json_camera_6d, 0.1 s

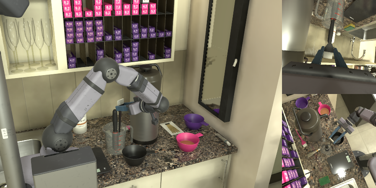R -94 63 1401, -65 7 76, -71 30 -64, 41. Camera 909, 2 -92 -40
{"arm": {"position": [-0.094, 0.063, 1.401], "rotation": [0.267, 0.953, 0.143, -0.710, 0.295, -0.639], "gripper": 0.041}}

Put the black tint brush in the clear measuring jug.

{"arm": {"position": [-0.092, 0.099, 1.416], "rotation": [0.267, 0.952, 0.152, -0.710, 0.300, -0.637], "gripper": 0.031}}
